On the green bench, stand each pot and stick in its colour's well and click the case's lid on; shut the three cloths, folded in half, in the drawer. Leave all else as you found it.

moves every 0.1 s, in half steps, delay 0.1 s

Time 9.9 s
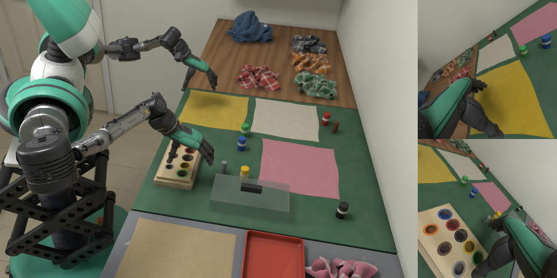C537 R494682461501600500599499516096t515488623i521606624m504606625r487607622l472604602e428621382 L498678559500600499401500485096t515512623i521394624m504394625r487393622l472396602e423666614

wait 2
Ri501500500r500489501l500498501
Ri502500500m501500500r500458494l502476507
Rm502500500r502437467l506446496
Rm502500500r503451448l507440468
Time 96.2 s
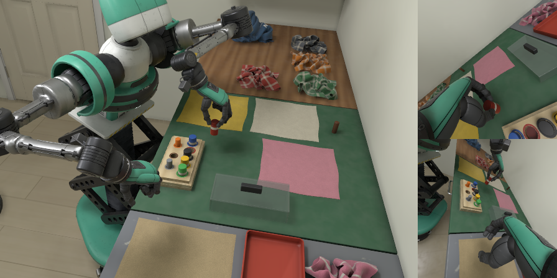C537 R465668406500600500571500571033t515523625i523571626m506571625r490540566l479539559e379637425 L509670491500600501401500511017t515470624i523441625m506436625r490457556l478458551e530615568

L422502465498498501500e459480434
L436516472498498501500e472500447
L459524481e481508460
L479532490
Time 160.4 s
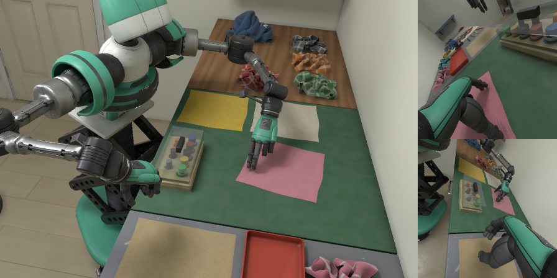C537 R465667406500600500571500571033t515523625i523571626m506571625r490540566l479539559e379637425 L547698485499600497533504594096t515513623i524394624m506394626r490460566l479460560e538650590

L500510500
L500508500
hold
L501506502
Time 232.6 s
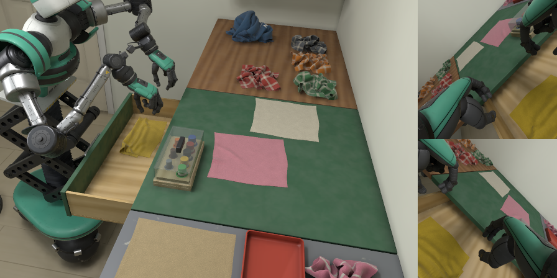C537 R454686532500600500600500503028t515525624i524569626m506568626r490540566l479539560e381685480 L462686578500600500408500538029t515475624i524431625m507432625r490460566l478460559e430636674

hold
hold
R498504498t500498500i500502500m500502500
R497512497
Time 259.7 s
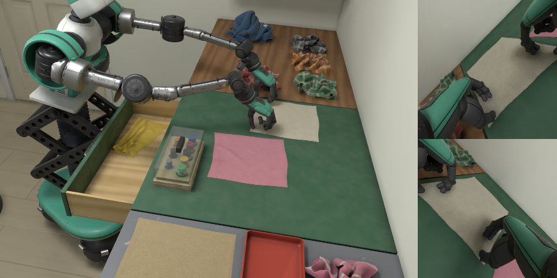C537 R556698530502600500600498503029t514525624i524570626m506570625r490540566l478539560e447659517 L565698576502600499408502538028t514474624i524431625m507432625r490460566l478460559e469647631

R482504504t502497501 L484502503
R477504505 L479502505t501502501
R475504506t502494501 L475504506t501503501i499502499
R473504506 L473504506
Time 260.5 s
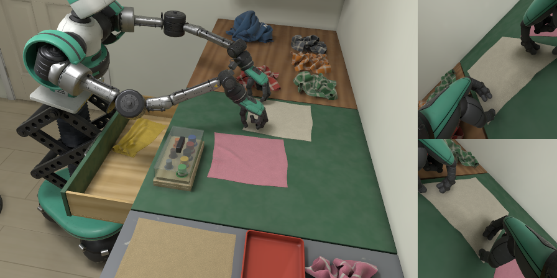C537 R548698531502600500600498503028t516526624i524570626m506570625r490540566l478539560e442670509 L556698578502600499408502538025t515471624i524432625m507432625r490460566l478460559e469646646

R472506504t500491501 L472504504
R472506504 L473504506t500508501
R472506504t500491501 L473504506t500508502
R470506505 L473504506
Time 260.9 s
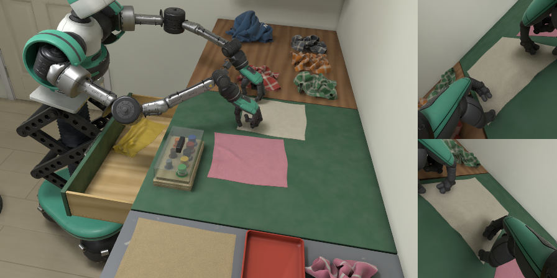C537 R543698532502600500600498503030t516525625i524570626m506570625r490540566l478539560e439674506 L551698579502600499408502538027t515473624i523431625m507432625r490460566l478460559e469645651

R473506506t500491501 L473504506
R472506504 L472504504t501509501
R472506504 L473504506
R472506504 L473504506
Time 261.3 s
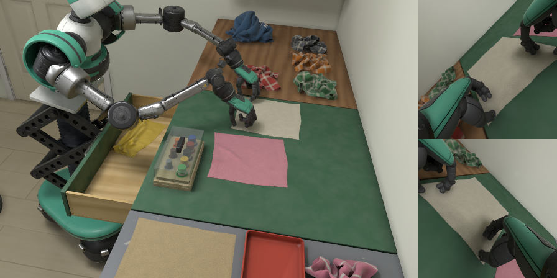C537 R538698533502600500600498502031t515524625i524570626m506570625r490540566l478539560e437676504 L547698580502600499408502538027t515474625i523431625m507432625r490460566l478460559e468645655

R472506504 L473504506
R473506506500498502500t500492500 L472504504
R473506506 L474504504
R472504504 L475504506e496492517
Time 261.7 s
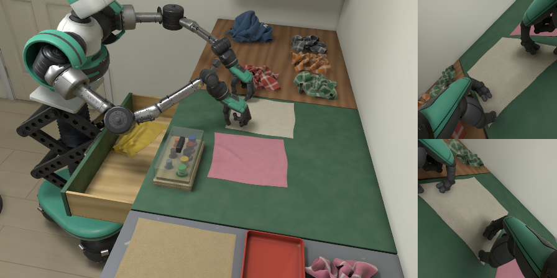C537 R533698534502600500600498503031t515523625i524570626m506570625r490540566l478539560e434679502 L542698581502600499408502538030t515476625i523431625m507432625r490460566l478460559e467645659

R472504504 L473504506
R473504506t500496500i500498499e484508485 L472504504
R473504506t500504499i500496499m500498499r500500499l500500499 L473504506t500505500
R475504506t500501500i500501500m500501500r500501500l501500500 L475506506
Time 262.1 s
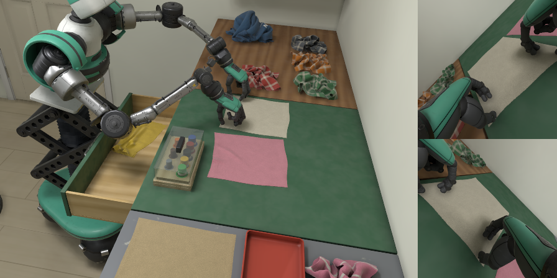C537 R527698535502600500600498503032t515522624i524569625m506570625r490540566l478539560e431681498 L536698582502600499408502538030t515476625i523431625m507432625r490460566l478460559e465643664

R479502505t501501500i500500501m500499500 L479506505
R484502503t501503500i500498500m500497500r500500498l500500498 L484504503t500505501
R490502502t501505500i500495499m500495499r500500497l500500497 L488504501
R494504501r500500497
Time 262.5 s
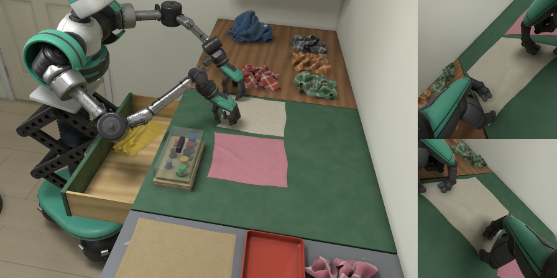C537 R524698536502600500600498503027t515526623i524570626m506568625r490541565l479539559e429683497 L533699583502600499408502538028t515475624i523431625m507432625r490460566l478460559e464643666

Rt500501500r500500497l501500498 L496504501
Rr500500497l500501498 Lt500505501
Rt500498501m500500501r500501498
R500500500t500497501i500500501m500501501 Lt500509501i500496500m500496500
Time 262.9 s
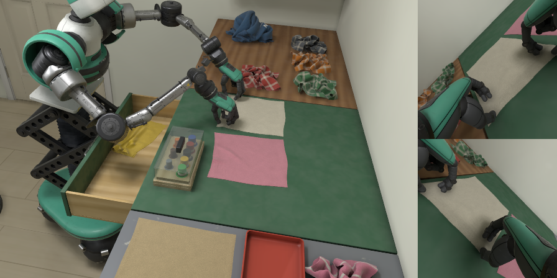C537 R523698536501600500600499503020t515530623i524565625m506565624r490540561l479540555e429683497 L532698583502600499408502538029t515475624i523431625m507432625r490460566l478460559e464644666

R500496500t500491502i500506502m500507502r500500501l500500501 L498498500t500516500i500491500m500490500
R502488500t500480502i500518502m500518502r500499503l500500502 L500490500t500524499i500486500m500486500
R506478501t500475501i500524500m500522501r500498504 L502480500t500529498i500484500m500484500
R510472500t500481499i500519499m500519499l500500502 L508472500502500500500t500514499i500486500m500486500
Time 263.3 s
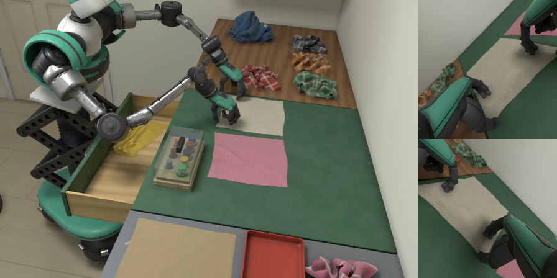C537 R523697536501600500600499503046t515516625i524577627m506578627r490540563l478540556e429682497 L532697583501600499408501538059t515494624i523420625m507419625r490460566l478460559e464643666

R516476497t500490499r500500502 L516474498t500501500
R525482494l500500501 L523480495t500495501
R533490493500500502500r500501501l501499502 L531490493t500496501
R536494494 L536496494
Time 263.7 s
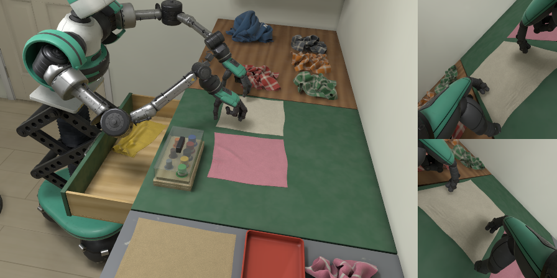C537 R528692535501600500600499503074t515502624i524591626m506592625r490540565l478540558e432679499 L536693582501600500408501538077t515500624i523409625m507408625r490460566l478460559e465642664

R536498494 L535498492t500499500
R536500494 L533498493
R535498492 L533498493500500500500
R536498494 L533500493
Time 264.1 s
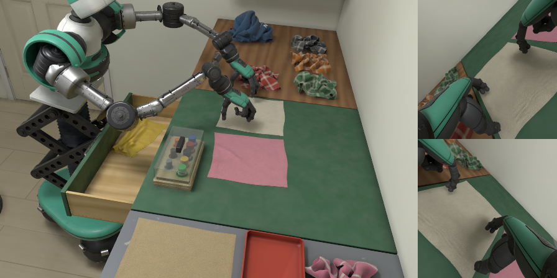C537 R535692533500600500600500503075t515502624i524591626m506592625r490540566l479539559e437675502 L543692581501600500408501538075t515498624i523409625m507408625r490460566l478460559e467642658

R536500494 L536500494
R534502495 L534502495
R529504493 L530504495
R523506495 L525506494e505498474
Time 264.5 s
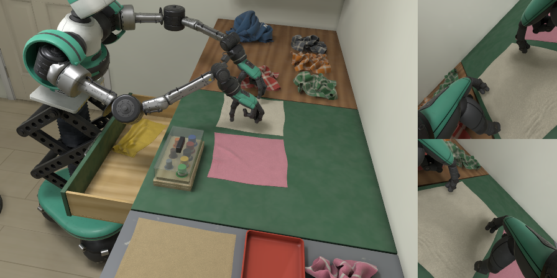C537 R543692532500600500600500504075t515502624i524591626m506592625r490540566l479539559e441669507 L551693579501600500408500538075t515498624i523409625m507408625r490460566l478460559e469643650

R520510496 L521510495
R518512498 L518510496500500500500
R514510499 L514510497
R510508498 L510508500
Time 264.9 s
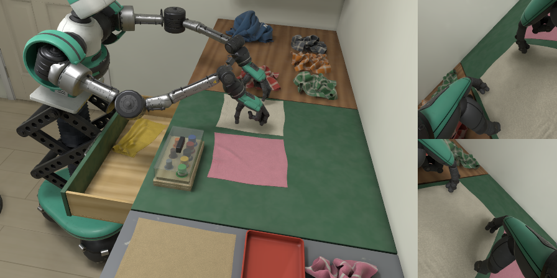C537 R547694532500600500600500504075t515502624i524591626m506592625r490540566l479539559e443668509 L555695578500600500408500538075t515498624i523409625m507408625r490460566l478460559e469643646

R506502499
hold
hold
hold
hold
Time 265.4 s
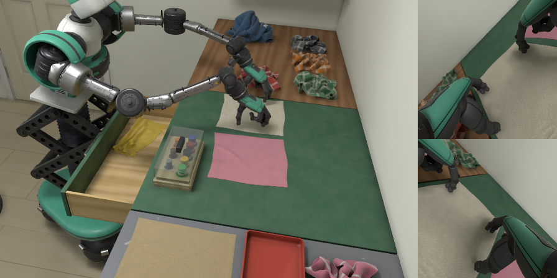C537 R548695531500600500600500503075t515502624i524591626m506592625r490540566l479539559e443667510 L556696578501600500408501538075t515498624i523409625m507408625r490460566l478460559e470644645

hold
hold
L498500498
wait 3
R500500500 L500500500
R500502500 L500502500
R500504500 L500504500
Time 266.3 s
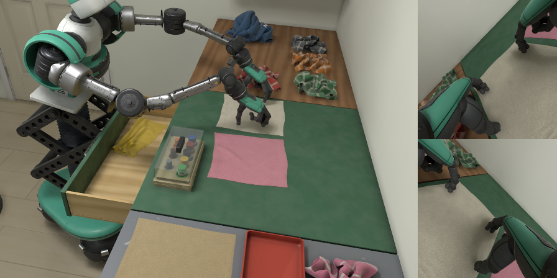C537 R548695531500600500600500503075t515502624i524591626m506592625r490540566l479539559e443667510 L556696578501600500408501538075t515498624i523409625m507408625r490460566l478460559e470644645

R500508500 L498506500
R500510500 L498508500
R500510500 L500510500
R500508500 L500508498
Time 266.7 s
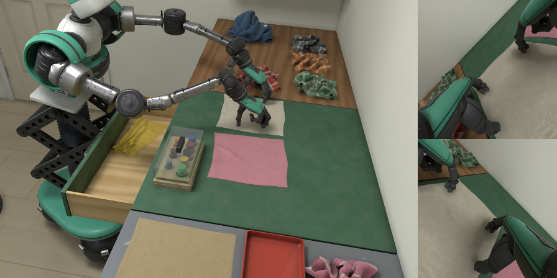C537 R548697531500600500600500503075t515502624i524591626m506592625r490540566l479539559e443668510 L556698578501600500408501538075t515498624i523409625m507408625r490460566l478460559e470645645

R500508500 L500506498
R500506500 L498504500
R498506500500502500500
Lm499500501
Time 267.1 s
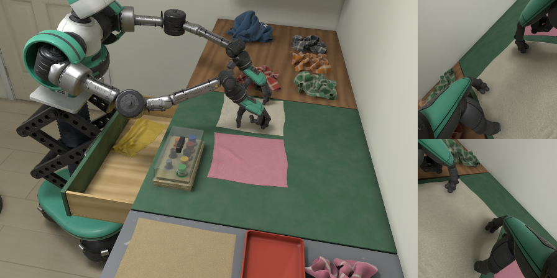C537 R548698531501600500600499503075t515502624i524591626m506592625r490540566l479539559e443668511 L556699578501600500408501538075t515498624i523409625m507408625r490460566l478460559e470646645

hold
Rt501500500
hold
Rt501503500i500499500m500497501 Lt500497500i500504500m500503500
Rt501508500i500493500m500491500 Lt500491500i500509500m500508500
Rt501512500i500489500m500488500 Lt500488500i500513500m500512500
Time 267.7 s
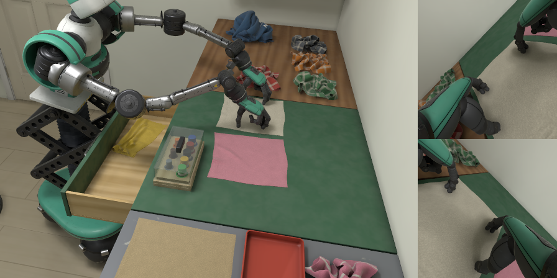C537 R548698531501600500600499503074t514502624i524591626m506592625r490540566l479539559e443668511 L555699578501600500408501538074t515498624i523409625m506408625r490460566l478460559e470646645

Rt501512500i500490500m500488500 Lt500488500i500512500m500512500
Rt500512500i500489500m500488500 L500504500t500489500i500505500m500512500
Rt500512500i500495500m500489500 Lt500491500i500505500m500511500
Ri500494500m500495500 Lt500496500i500503500m500503499
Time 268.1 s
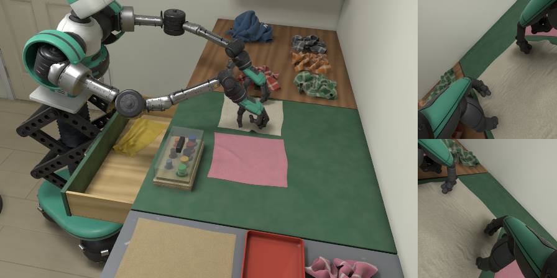C537 R548698531501600500600499503054t515511624i524579626m506582625r490540566l479539559e443668511 L555698578501600500408501538051t515486624i523423625m506419626r490460566l478460559e470646645

R502506498t501504500m500495500 Lt501485498i500510499m500508498r500500498l501500498
Rt501503499i500497499m500497499 Lt502474494i499515497m499513496r500500497
Rt501515498i499492498m499491498r500500498l500500498 Lt503472493i499514497m499513497l501500497
Rt502526494i499487497m499486496r500500497 Lt502484495i499509498r500500497
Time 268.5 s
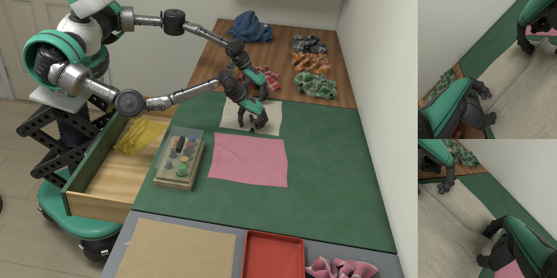C537 R548698531501600500600499503045t515514624i524573626m507576625r490540566l479539559e443668511 L555699578501600500408500538026t515472623i523434624m506429623r490460564l479460558e469646645

Rt502529493i499487497m499487496l500500497 Lt500500501i500504501m500503501r500500497l500500498
Rt502518496i499492499m500492498r500500497 Lt499508504i501500502m500500502r500500497l500500498
Rt499484504i501511502m501510503r500500502l500500502 Lt499509504r500500497l500499498
Ri501515503l500499502 Li501499501m500500501l500499498
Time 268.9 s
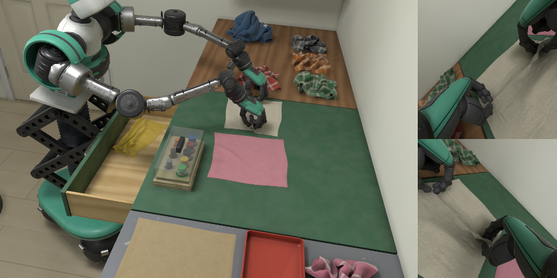C537 R548699531500600500600500503005t517541619i523561623m506561621r491540562l479539556e443668511 L556699578501600500408501538006t516461621i523443623m506436623r490460561l479460555e470646645

Ri501517503r499501503l500500502 Lt499504502r499499498
Rt499491502i501512502r499500502l500500501 Lt499503501i500499501r499498500
Rt499493502i501510501m500501501r500500501 Lm501500501r500499502l500500502
R500502500 Lr500500503
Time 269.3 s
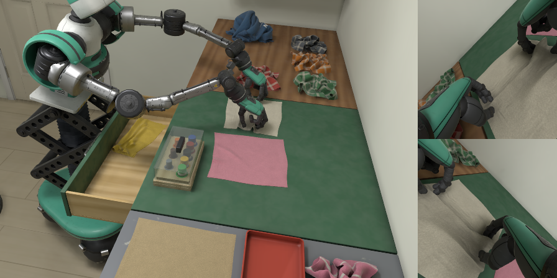C537 R548698531501600500600499503035t515523624i523573626m507573625r490540566l479539559e443668511 L555699578501600500408501538012t516466623i523442624m506436624r490459558l478459553e470646645

R500502500t499494501i501505500 Ll501501503
Ri500497500 Li500499500r500500502
Rt500494500i500493500
Ri499493499 Lr500500501
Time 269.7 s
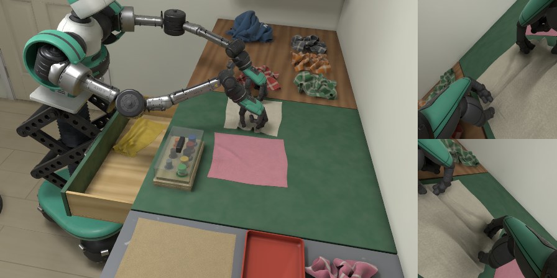C537 R548698531501600500600499503040t515522625i524580626m507573626r490540566l479539559e443668511 L556699578501600500408501538013t515467623i523443624m506437625r490459562l479460556e470646645

L500500500
Ri500497499 Lt500502501l500500501
Rt500497500i500499500 Li501499501r500500501
Rt500504500i500496500m500494500 L500502500t500497499i500502500m500502499
R500504500 L500504500t501487496i499507498m499507498r500500499l500500499
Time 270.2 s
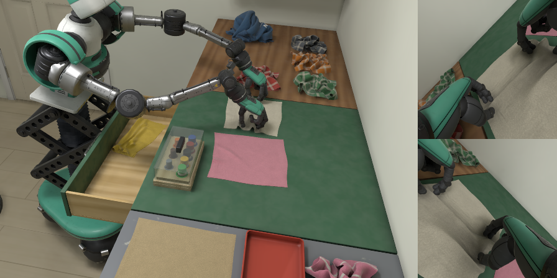C537 R548698531501600500600499503038t515519624i524572625m507573626r490540566l479539559e443668511 L556699578501600500408501538013t515467624i523442625m507437625r490459563l479460557e470646645

Rt500505500i500496500 Lt502478492i498512496m499511496r500500497l500500498
Rt500506499i500496500m500494499 Lt502479492i498512496m499510496
R500506498i500496500m500494499 Lt502484493i498511496m500507497r500500497l501499498
Rt500506500i500496500m500495500 Lt502484492i498512495m500507497r500500497l501499498
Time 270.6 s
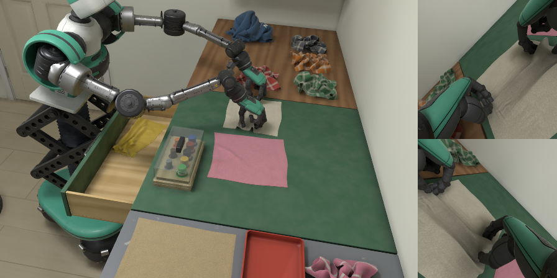C537 R548698531500600500600500503029t515522624i524566625m507565625r490540566l479539559e443668511 L555699578501600500408501538000t516457621i523445624m506445622r490459560l479460555e470646645

Rt500501500i500496500m500495500 Lt502483492l501499498
Ri500496500m500495500 Li498513495m500507497r500499497l500500498
Ri500496500m500495500 Lt502482492l500500498
Ri500496500m500495500 Li497513495m499507497l500499498
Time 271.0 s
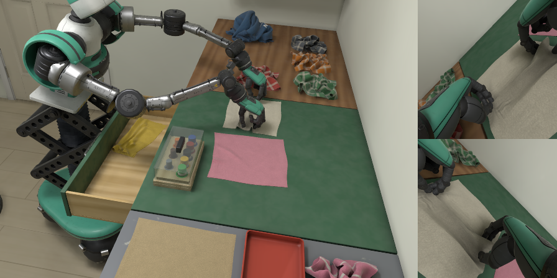C537 R548698531500600500600500503024t515521625i524562625m507560625r490540566l479539559e443668511 L556699578501600500408501538000t517457621i524446625m506446622r490458557l479459552e470646645

Ri500495500m500495500 L500504500i496513495m499508497r499499499l500499499
Ri500495500m500494500 Lt502481492i497514495
Ri500495500m500499499
Ri500495500 Lt502480490i497514494m500507496
